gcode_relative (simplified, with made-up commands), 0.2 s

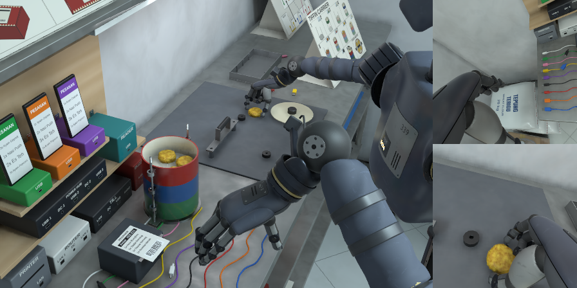R 283 -735 27, 25 23 -94, 68 -74 0, 37, tips 15 11 125, 15 83 126, 6 43 74, -10 40 66, -21 39 59. L 475 270 375, 0 0 -100, -100 0 0, 96, tips 15 12 123, 21 -106 124, 4 -106 125, -13 -107 122, -28 -104 102. Base. Camera 574 861 973, -8 -82 -56, -100 8 2

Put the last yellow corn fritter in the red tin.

T1 G91 G1 X-0.3 Y0.4 Z-3.3 A0.0 B0.0 C0.0 S35.3
T1 M100 (middle) 0.0 0.0 -1.8
T1 M100 (ring) -0.1 0.0 -1.1
T1 M100 (little) -0.2 0.0 -1.9
